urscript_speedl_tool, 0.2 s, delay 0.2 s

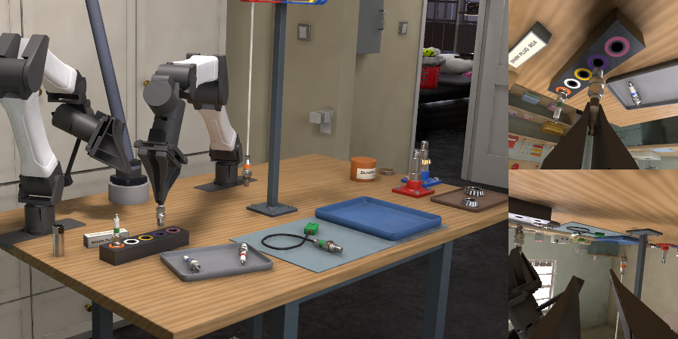R -279 396 1623, 91 38 -20, 9 28 96, 38. L -174 407 1440, -12 85 -51, 97 -1 -25, 9. Camera 514, 1 23 97, 100 -4 0

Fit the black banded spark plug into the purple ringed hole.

speedl(in_tool([0.000, 0.000, 0.000, 0.00, 0.00, 0.00]), a=5) # right
rq_move(125) # right
speedl(in_tool([0.007, 0.000, 0.011, 0.00, 0.02, 0.00]), a=5) # left
rq_move(239) # left
